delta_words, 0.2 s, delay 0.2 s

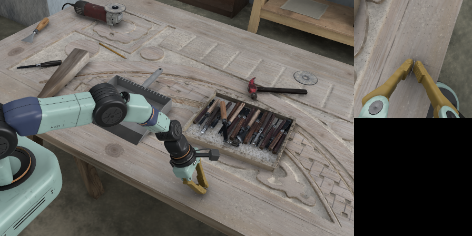R 126 821 594, 47 88 -11, -39 9 -92, 4. Camera 1488, 5 68 73, 100 -7 0

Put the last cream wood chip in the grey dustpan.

R up 3 tipaway 0 close 4
